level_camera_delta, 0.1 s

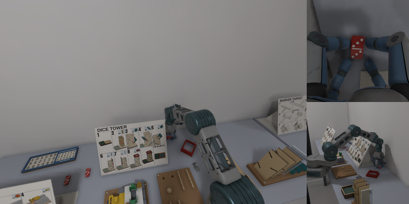R 117 762 586, 0 100 0, -56 0 -83, 47, tips 0 -34 156, 33 0 156, 0 32 155, -32 0 156. Base. Camera 777, 0 58 81, 100 0 0

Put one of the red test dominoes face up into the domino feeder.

R502500500500501500505t500499501i503500501m500504502r497500501
